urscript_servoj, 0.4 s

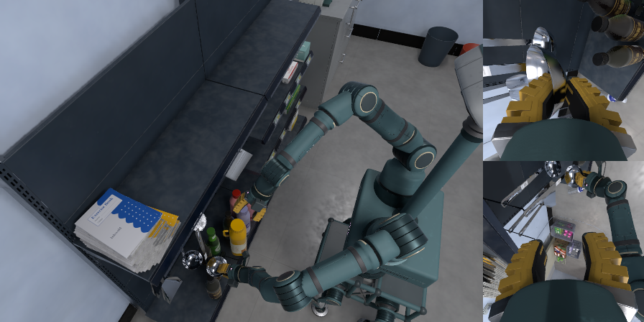R joints -35 52 15 85 139 -35 147, 529 270 1029, 32 37 -87, -90 -17 -41, 47. L joints 49 83 17 84 -28 -38 55, 612 354 582, 82 2 -57, -57 -1 -82, 2. Torso joints 79. Camera 311 744 1974, 27 -56 -79, -91 -41 -2
servoj([-0.6036, 0.9004, 0.2650, 1.4842, 2.4179, -0.6057, 2.5739]) # right
rq_move(118) # right
servoj([0.8635, 1.4571, 0.2986, 1.4587, -0.4841, -0.6626, 0.9674]) # left
rq_move(248) # left
set_torso([0.079])

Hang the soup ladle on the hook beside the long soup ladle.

rq_move(123) # right
servoj([0.8384, 1.5001, 0.3143, 1.3538, -0.4932, -0.6038, 0.9894]) # left
rq_move(255) # left
